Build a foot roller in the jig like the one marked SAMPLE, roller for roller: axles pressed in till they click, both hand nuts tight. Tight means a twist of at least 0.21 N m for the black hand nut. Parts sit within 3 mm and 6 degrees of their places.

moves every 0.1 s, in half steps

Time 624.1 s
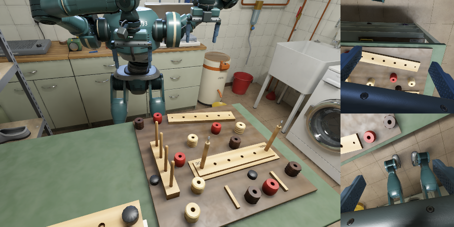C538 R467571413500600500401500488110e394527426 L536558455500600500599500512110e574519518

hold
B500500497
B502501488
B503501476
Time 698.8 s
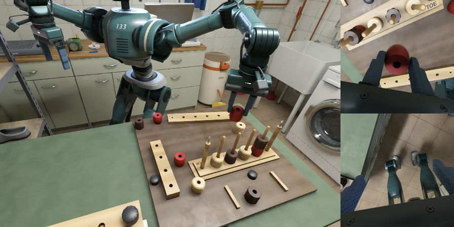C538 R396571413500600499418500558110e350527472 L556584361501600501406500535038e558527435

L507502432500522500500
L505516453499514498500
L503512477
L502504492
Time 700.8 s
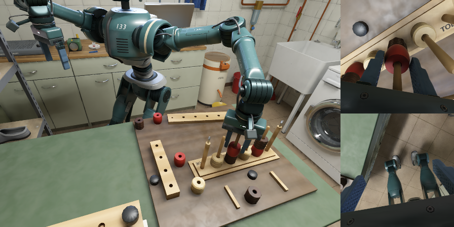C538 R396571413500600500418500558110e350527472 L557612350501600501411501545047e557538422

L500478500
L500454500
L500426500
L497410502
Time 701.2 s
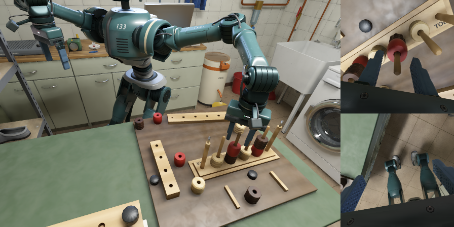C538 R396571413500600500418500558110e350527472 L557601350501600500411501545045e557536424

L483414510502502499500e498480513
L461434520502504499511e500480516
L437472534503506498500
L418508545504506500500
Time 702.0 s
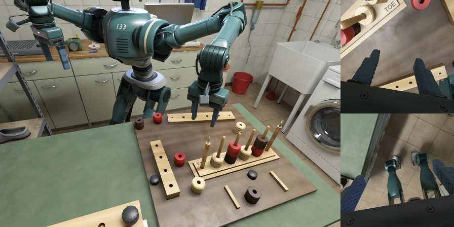C538 R396571413500600500418500558110e350527472 L528597365505600505415501553056e557528430

L408532548504508500500
L408534548504508500500
L406534549504508500500
L408532548503508498500e493530460
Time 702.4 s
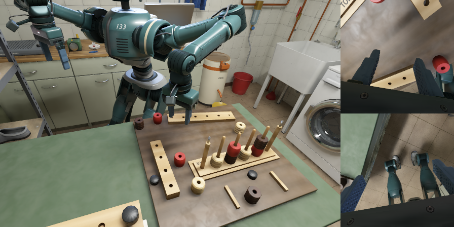C538 R396571413500600500418500558110e350527472 L509604375506600507418501558056e555530426

L408532548503508498500e496546454
L411532546503508498500
L418530545503508498500
L426526540503506498500
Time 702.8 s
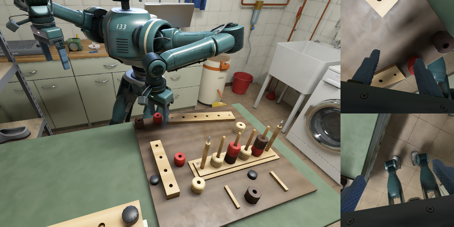C538 R396571413500600499418500558110e350527472 L491610385508599509422501562056e554542415

L433524536504506500500
L437524531e458670448
L439522530502504499500e446638455
L441518529501506497500e442590459
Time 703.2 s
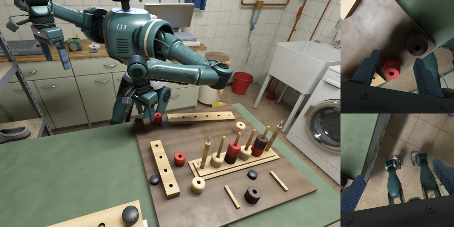C538 R396571413500600500418500558110e350528472 L478615391509599510424500565056e546572404

L450516526502506499500e450552469
L466512517e468526481
hold
hold
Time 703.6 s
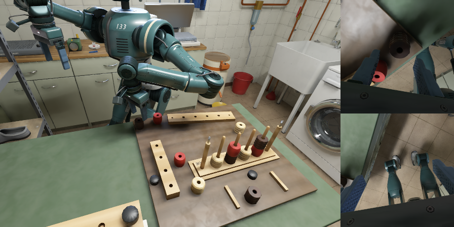C538 R396571413500600500418500558110e350527472 L472617394510599511425500566056e539580399

L500500500500500500500
L500500500
hold
L498510501
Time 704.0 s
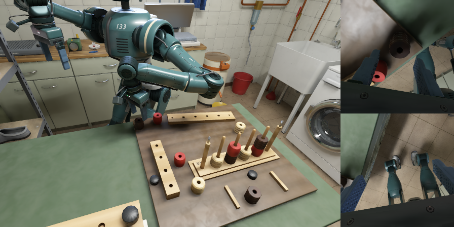C538 R396571413500600500418500558110e350527472 L472617394510599511425500566056e539580399

L496528500e503496501
L496542500e503492501
L497544499
L498534501500502500460
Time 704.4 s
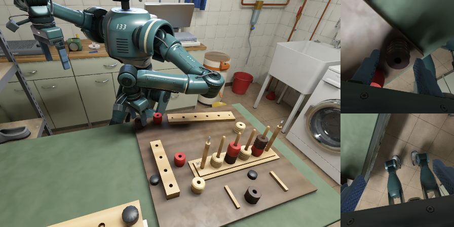C538 R396571413500600500418500558110e350527472 L471625395510599511425500566055e539579399

L498520501501502502460
L500506500501500502460
L500500500500498500460
L500500500500500500490
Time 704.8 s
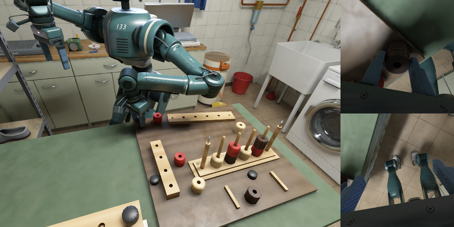C538 R396571413500600499418500558110e350527472 L471627395510599511425500566039e540580400

L500500500500500500490
L500500500500500500490
hold
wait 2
L507480496
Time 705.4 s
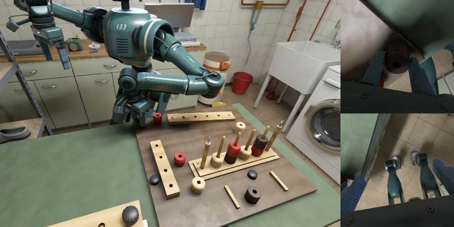C538 R396571413500600500418500558110e350527472 L471627395510599511425500567039e540580400

L518462487
L543452471
L568452454
L583450443
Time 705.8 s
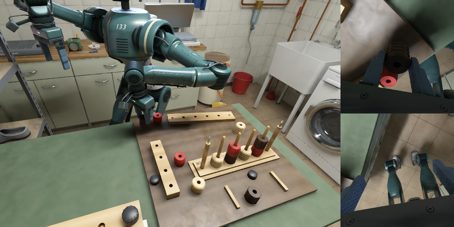C538 R396571413500600500418500558110e350527472 L479618389510599511425500567039e546570403

L586450441
L583450443
L584450442
L584450442
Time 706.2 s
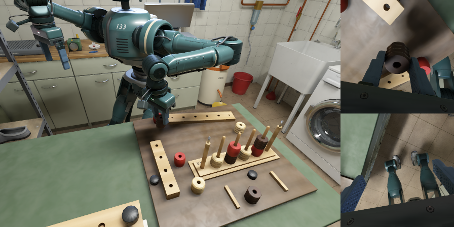C538 R396571413500600500418500558110e350527472 L497607377510599511425500567039e554551413

L584450442
L583450443
L584450442
L586450441
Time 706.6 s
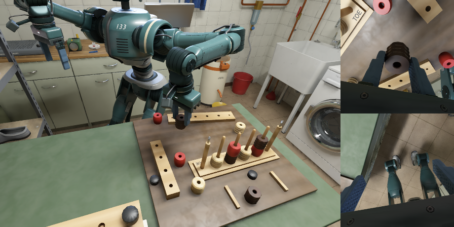C538 R396571413500600499418500558110e350527472 L515597365509599512425499566039e556544418

L586450441
L584452442e491484492
L583452443e482464489
L577456446e475454484
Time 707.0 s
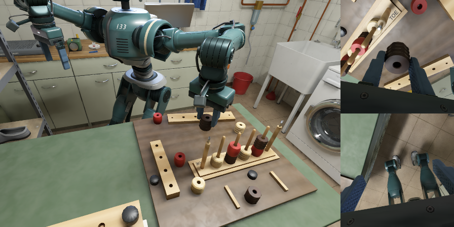C538 R396571413500600499418500558110e350527472 L533587353509599512425499566039e554540416

L567468452e472456484
L545494465e481478488
L524518482e493498492
L509520492
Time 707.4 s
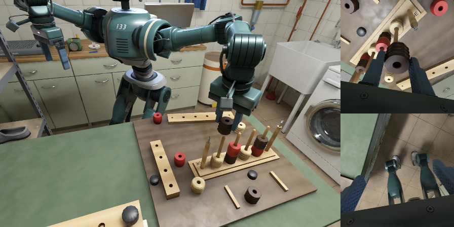C538 R396571413500600499418500558110e350527472 L543584346510599512425500566039e550535413

hold
hold
hold
L501512502498500501500
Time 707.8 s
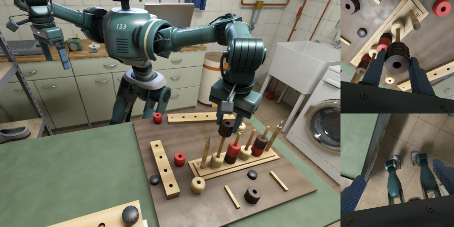C538 R396571413500600500418500558110e350527472 L543585345510599511425500566039e550535413

L504524502
L504534502
L501538502
L500554500
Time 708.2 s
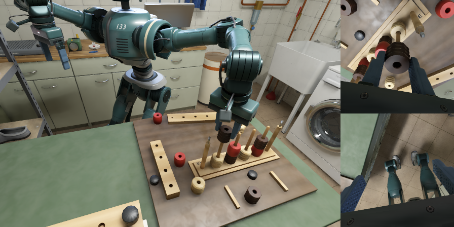C538 R396571413500600500418500558110e350527472 L544593346510599511425500566039e552538414

L500568500
L500578500
L500578500
L500564500
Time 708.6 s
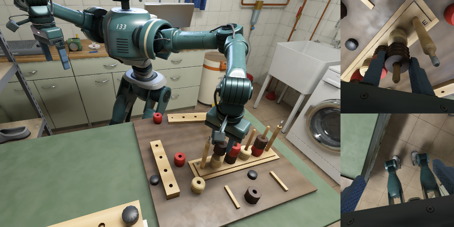C538 R396571413500600500418500558110e350527472 L544609346510599511425500567039e553542413

L500544500
L500520500
hold
L500500500
hold
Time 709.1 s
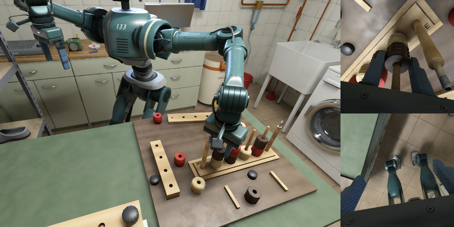C538 R396571413500600499418500558110e350527472 L544613346510599511425500567039e553544413

L500500500500500500510
L500498500500500500506
L500494500
L500476500
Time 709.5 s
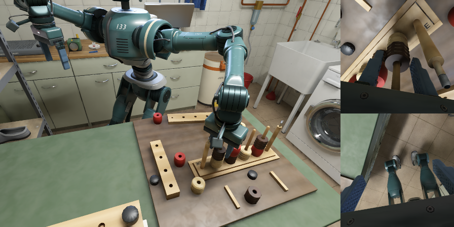C538 R396571413500600500418500558110e350527472 L544612346510599511425500567045e553544413

L500454500
L497424499
L491406501500500500511
L476414502
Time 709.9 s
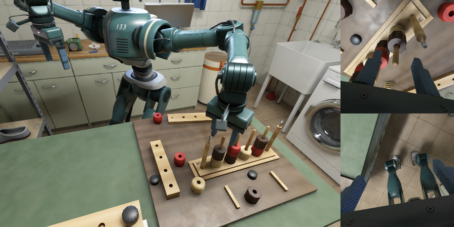C538 R396571413500600500418500558110e350527472 L543596346510599510425500566053e552540414

L461434504498500501500
L455464503498500504500
L456482495496500505500
L458514476496500505500
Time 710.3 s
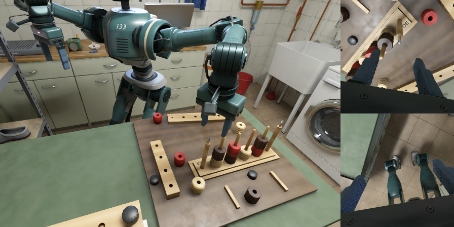C538 R396571413500600499418500558110e350527472 L534589345508599508425500567056e551537414

L462542455494500506500
L472564443494500506500e472514459
L479572436492500507500e459492457
L480578433492500507500e444482451
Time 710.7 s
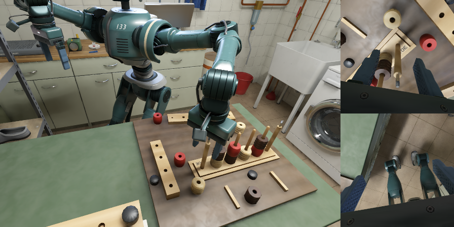C538 R396571413500600499418500558110e350527472 L528602334504600504425500566056e545539405

L480582429492500507500e439498445
L485574446494500506500e454514457
L495560471495500503500
L497538488
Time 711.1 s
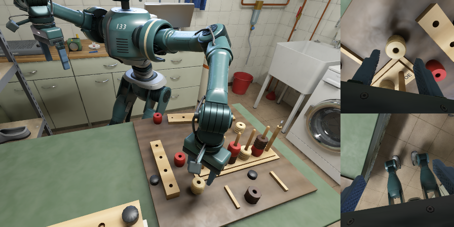C538 R396571413500600499418500558110e350527472 L526616325501600501425500566056e535540396

hold
hold
hold
hold
hold
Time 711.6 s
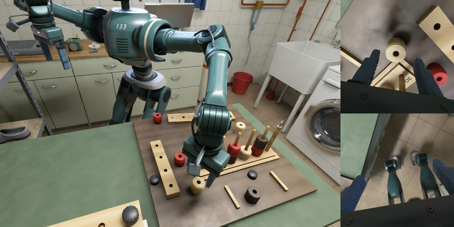C538 R396571413500600500418500558110e350527472 L526617324501600500425500566056e535541396

L503518501
L504538500
L504548500
L502542499498500501460
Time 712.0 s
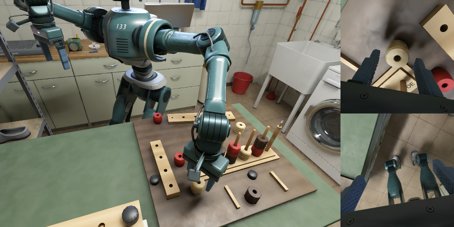C538 R396571413500600500418500558110e350527472 L526623324501600500425501566056e534543395

L500526500498500501460
L500512500500500500460
L500502500500500500460
L500500500500500500490
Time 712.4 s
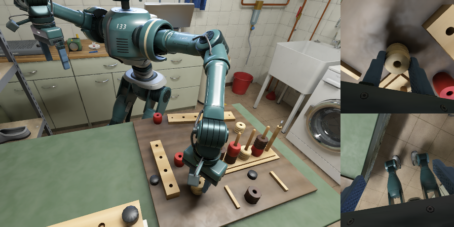C538 R396571413500600499418500558110e350527472 L526626324501600500425501566037e534544394

L500500500500500500490
L500500500500500500490
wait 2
L501480502
L504454502
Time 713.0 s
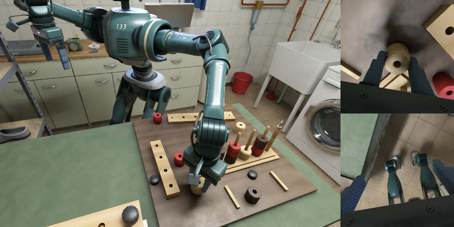C538 R396571413500600500418500558110e350527472 L526625325501600500425501567037e534544395

L515426505
L532410512
L552408518
L567418524
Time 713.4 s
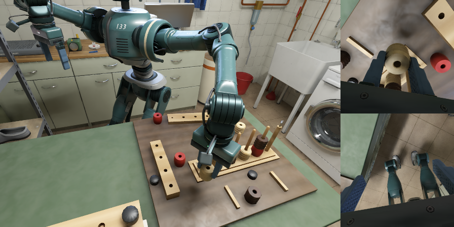C538 R396571413500600500418500558110e350527472 L532608327500600499425501566037e540539401

L576426528
L581428529
L582430531
L583432533
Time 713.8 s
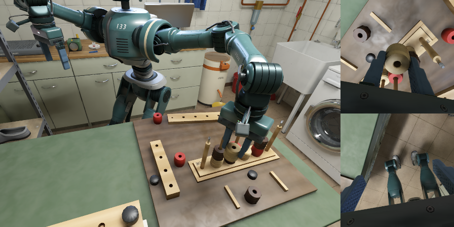C538 R396571413500600500418500558110e350527472 L548593333500600500425500566037e548539408

L584440542
L581450553
L568470562499500498500e533482557
L553490569e531468565
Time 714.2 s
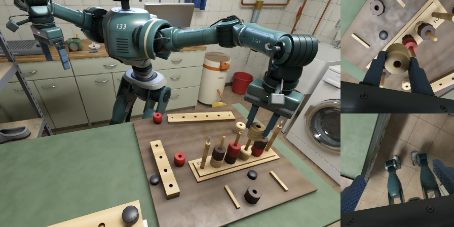C538 R396571413500600500418500558110e350527472 L564583342500600499425501566037e553537417

L541506567e525470564
L529512555
L517512538
L508506518
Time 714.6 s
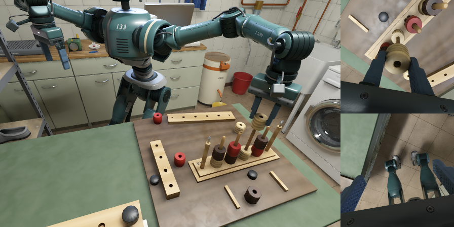C538 R396571413500600500418500558110e350528472 L571585354501600499425501567037e558532429

hold
hold
L497512499
L497524499
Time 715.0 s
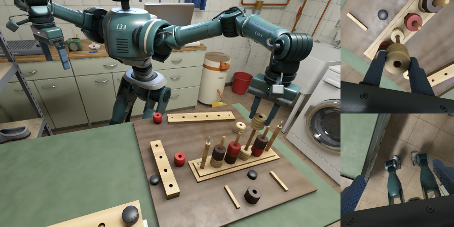C538 R396571413500600499418500558110e350527472 L571586355501600500425501567037e558532429

L497534499
L500538500
L500552500
L500568500
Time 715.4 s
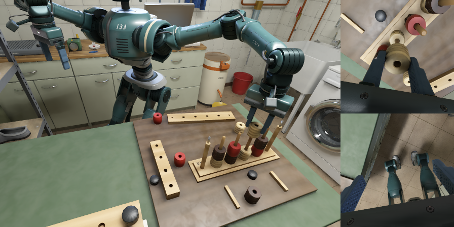C538 R396571413500600499418500558110e350527472 L570596355501600499425501567037e559534429

L500578500
L500578500
L500564500500500500500
L501546502
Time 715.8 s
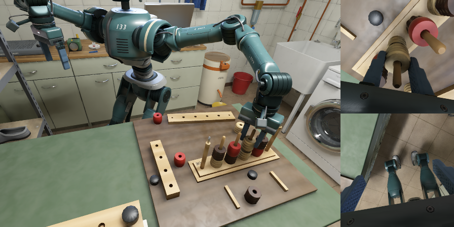C538 R396571413500600500418500558110e350528472 L571611355501600500425501567037e559538427

L501522502
hold
hold
L500500500500500500510
L500494500500500500508
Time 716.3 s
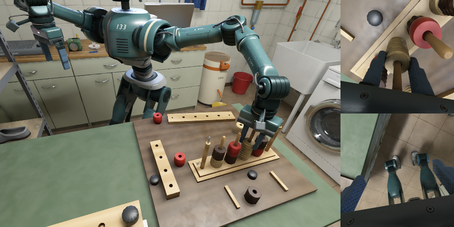C538 R396571413500600500418500558110e350528472 L571612355501600500426501567040e559538427

L500476500
L500452500
L500424500
L501408506500500500511
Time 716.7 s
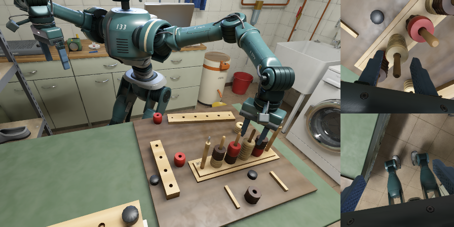C538 R396571413500600500418500558110e350528472 L571603355501600500425501567045e559536429

L507426533503500498500
L514456561505500497500
L520488588507500496500
L524512602507500496500e509474580
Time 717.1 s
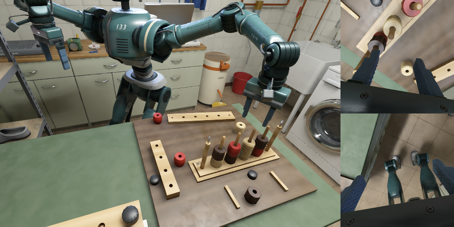C538 R396571413500600500418500558110e350527472 L573592366503600502426501567056e559528438

L524546597509500495500e509488568
L522572582509500495500e507498549
L518586571509500495500e505502532
L517584566508500493500e504504523
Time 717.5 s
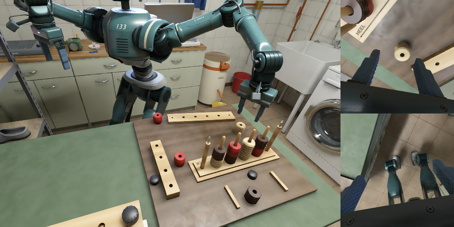C538 R396571413500600500418500558110e350527472 L578605384507599508426500567056e561527450

L512566553506500494500e503504517
L509546536
L504524519502500499500
L501508506502500499500
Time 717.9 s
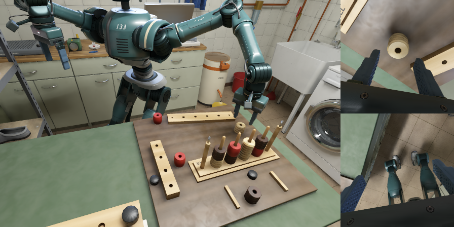C538 R396571413500600500418500558110e350528472 L580616392509599511426500567056e561528453

hold
hold
L500520500
L500538500
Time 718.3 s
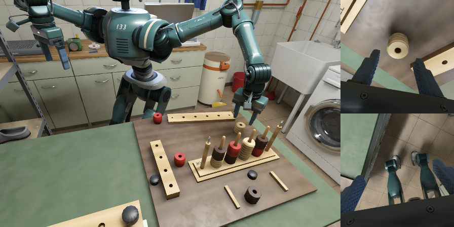C538 R396571413500600499418500558110e350527472 L580617392510599511426500567056e561528452

L500548500
L502542499500500500460
L499526498500500500460
L499510498499500498460
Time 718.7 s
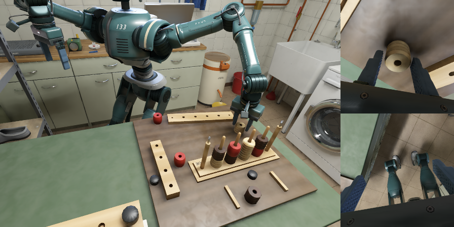C538 R396571413500600500418500558110e350527472 L580625392510599511426500567042e562531449

L500504500499500498460
L500502500500500500490
L500502500501500502490
L500502500500500500490
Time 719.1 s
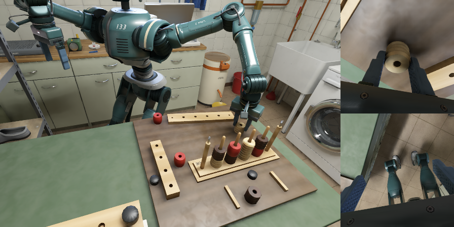C538 R396571413500600499418500558110e350527472 L580626392510599511426500567038e562531449

hold
hold
hold
L501484497
L500464493
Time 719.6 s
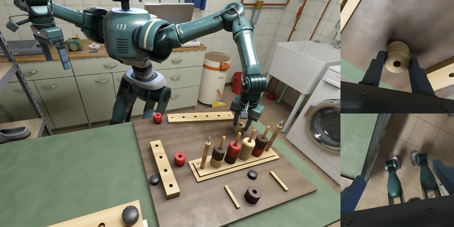C538 R396571413500600500418500558110e350528472 L580625392510599511426500567038e562530449

L503438477
L506422462
L506412450e495494484
L505412449e496498477
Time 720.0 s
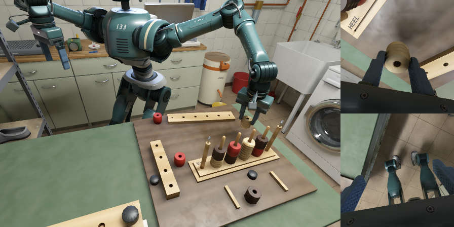C538 R396571413500600500418500558110e350527472 L581610385510599511426500567038e561528448

L505412449e495496471
L505412449
L507412448
L508418445
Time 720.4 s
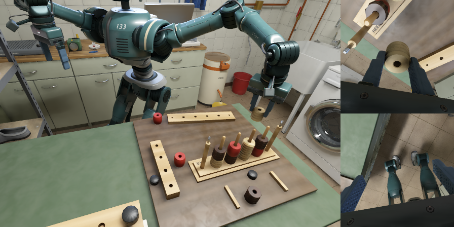C538 R396571413500600499418500558110e350527472 L582591374510599511425500567038e559527441

L510440437
L508468431
L507500440
L506514458
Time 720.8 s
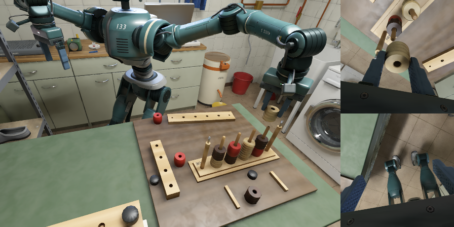C538 R396571413500600499418500558110e350527472 L583583361510599512425500566038e556530427

L504512479
L502506492
hold
L500500500
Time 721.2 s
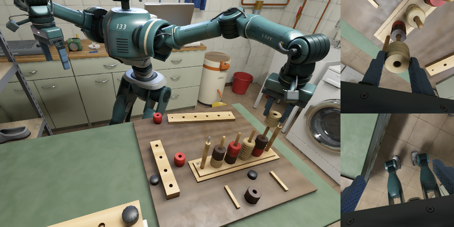C538 R396571413500600499418500558110e350527472 L584585359510599511425500566038e556532425

L500502500
L501510502
L502522503
L502528503
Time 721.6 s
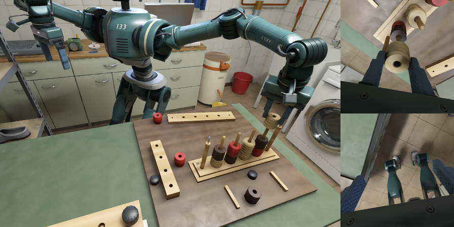C538 R396571413500600500418500558110e350527472 L584588359510599511425500566038e556532425

L501534502
L500548500
L500558500
L500552500
